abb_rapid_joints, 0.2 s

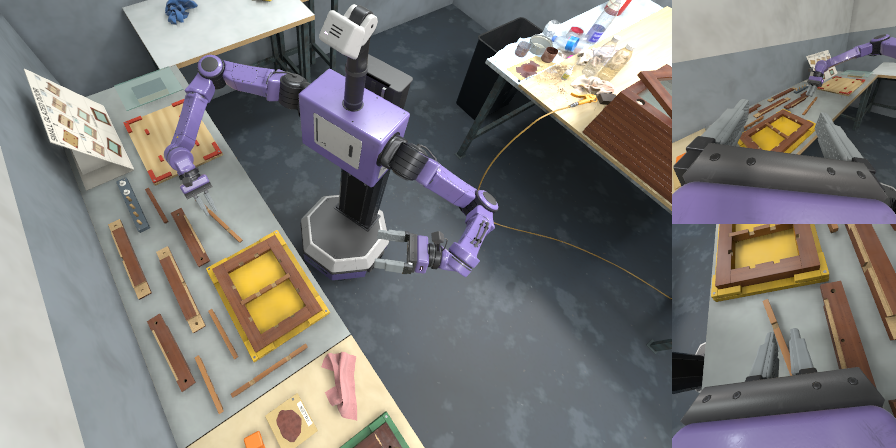R joints 107 69 59 98 122 56 -82, 542 -249 96, 21 67 -71, 95 -31 0, 20. L joints 139 121 66 120 -8 -79 128, 392 349 344, 47 -88 -7, -85 -43 -30, 94. Torso joints 696. Base. Camera 766 453 1179, -38 -26 -89, -61 79 3
T_ROB_R: MoveAbsJ [107.1,69.0,58.6,98.0,121.9,55.9,-82.3], vmax, fine, tool0;
T_ROB_R: g_MoveTo 20.0;
T_ROB_L: MoveAbsJ [138.8,121.4,65.9,120.0,-8.1,-78.7,127.6], vmax, fine, tool0;
T_ROB_L: g_MoveTo 94.0;
Set_torso [695.5];
Set_base [0.0,0.0,0.0];

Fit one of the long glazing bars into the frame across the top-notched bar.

T_ROB_R: MoveAbsJ [104.9,68.4,59.3,89.8,123.7,70.1,-103.0], vmax, fine, tool0;
